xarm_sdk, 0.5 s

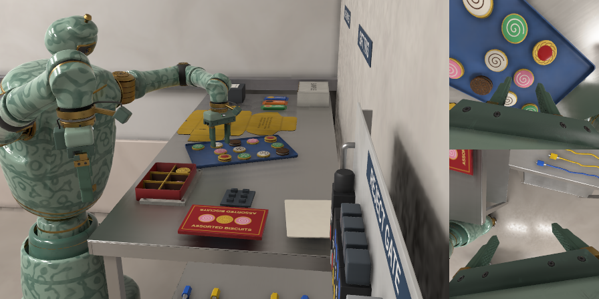R 641 -437 269, 0 1 -100, 71 -70 -1, 110. L 433 402 48, 0 -1 -100, -42 -91 1, 51. Base. Camera 1315 -1041 651, -48 80 -35, 86 50 -3
right.set_servo_cartesian([641.0, -437.2, 268.7, -179.7, -0.3, 45.5])
right.set_gripper_position(850)
left.set_servo_cartesian([433.0, 401.5, 48.1, 179.3, -0.4, -24.7])
left.set_gripper_position(394)
base.move(0.0, 0.0, 0.0)

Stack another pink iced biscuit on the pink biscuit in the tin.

right.set_servo_cartesian([641.1, -437.4, 268.6, -179.7, -0.3, 45.5])
left.set_servo_cartesian([433.5, 401.9, 46.2, 179.5, -0.4, -24.7])
base.move(-0.1, 0.0, 0.0)
